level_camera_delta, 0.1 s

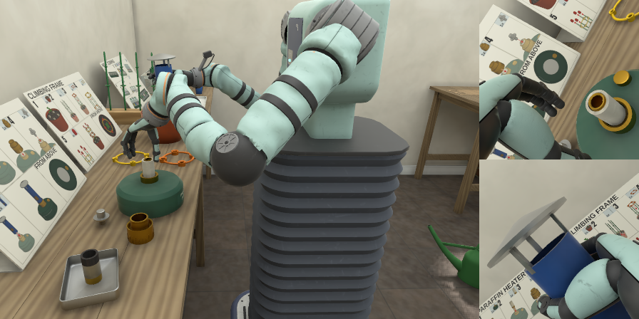R -236 181 1019, -46 4 -89, -89 0 46, 21, tips 12 22 103, 17 64 106, 3 46 104. L -236 333 794, -2 100 -1, 94 2 -35, 57, tips 13 -4 105, 18 -73 106, 3 -73 106. Base. Camera 495, 1 39 92, 100 -2 0

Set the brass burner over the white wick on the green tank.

R500499499500500500485t500520495i500498500m502483491 L505519449501469499523t500511499i500490500m500488499 B500500500
